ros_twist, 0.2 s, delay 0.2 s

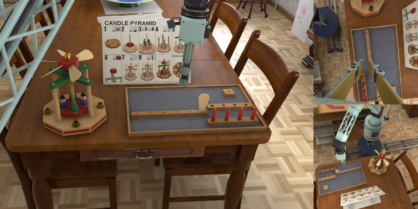R 644 -581 964, 1 5 -100, 97 -24 0, 25. Base. Camera -358 -345 1544, 82 -11 -57, -11 -99 4

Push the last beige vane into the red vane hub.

twist: {linear: {x: 0.046, y: -0.134, z: -0.120}, angular: {x: -0.34, y: 0.02, z: 0.31}}
gripper: {position: 0.025}
cmd_vel: {linear: {x: 0.000, y: 0.000}, angular: {z: 0.00}}
